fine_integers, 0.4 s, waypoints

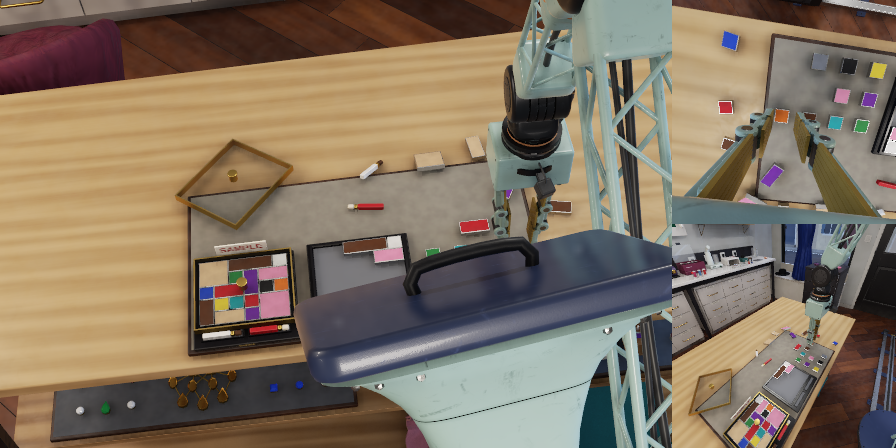R 716 17 864, 0 2 -100, 0 100 2, 36. Base. Camera -291 300 2301, 60 1 -80, -9 -99 -8
71563,1712,86402,-5,-31386,-286,3584,0,0,0

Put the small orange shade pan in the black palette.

71502,1248,85700,132,-31399,-12,3583,2,-18,1
